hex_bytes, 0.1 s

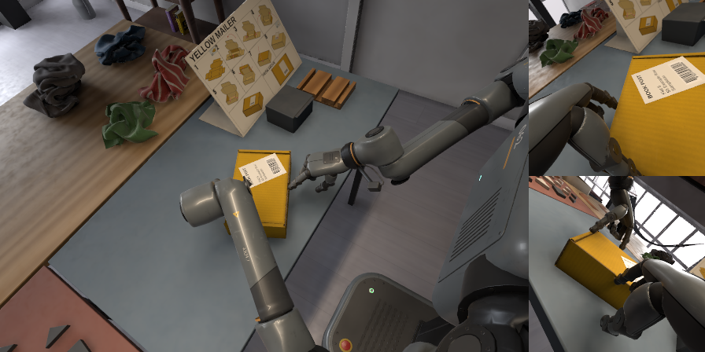R 56 733 443, -26 97 3, -96 -26 10, 31, tips 21 24 124, 29 101 125, 6 44 75, -13 40 67. L -151 718 386, 31 95 2, 51 -15 -84, 68, tips 17 13 122, 28 -99 125, 6 -44 75, -13 -40 67. Base. Camera 794, -8 83 55, 100 10 0

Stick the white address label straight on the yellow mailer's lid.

7FC81181D77E801800AB580080080080080080080080080080080080080080080080080080072E800800800800800800800800800800800800800800800
